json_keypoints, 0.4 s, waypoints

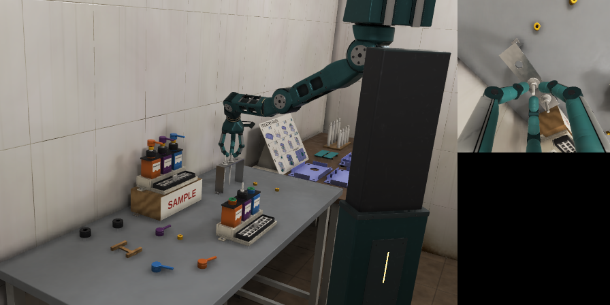R 608 269 154, 0 0 -100, -94 34 0, 20, tips 0 -18 153, 16 9 152, -16 9 152. Base. Camera -1226 788 702, 93 -26 -28, -25 -97 6
{"arm": {"points": [608.1, 269.0, 273.6, 626.9, 261.8, 153.6, 588.8, 275.5, 153.7], "thumb": [0.0, -18.5, 152.5], "index": [15.9, 9.2, 152.2], "middle": [-16.2, 9.3, 152.2]}, "base": [0.0, 0.0, 0.000]}

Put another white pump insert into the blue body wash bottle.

{"arm": {"points": [607.9, 268.9, 261.5, 626.8, 262.0, 141.5, 588.8, 275.6, 141.5], "thumb": [0.0, -18.3, 152.1], "index": [16.1, 9.3, 152.0], "middle": [-16.3, 9.4, 152.0]}}
